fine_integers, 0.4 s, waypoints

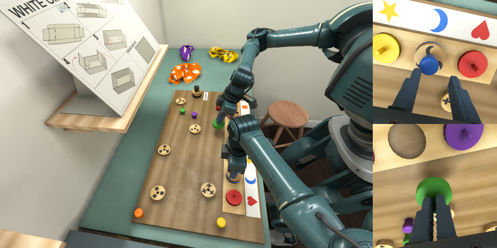R 465 -59 98, 29 2 -96, -3 100 1, 6. L 411 169 98, 0 -1 -100, 4 100 -1, 38. Base. Camera 482 496 658, 15 -67 -73, -99 -16 -6
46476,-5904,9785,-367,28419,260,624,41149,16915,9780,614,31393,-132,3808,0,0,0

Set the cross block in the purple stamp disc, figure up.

40320,-7909,9038,-40,28520,186,0,47730,21602,8142,3141,31187,-116,6408,12,7,3
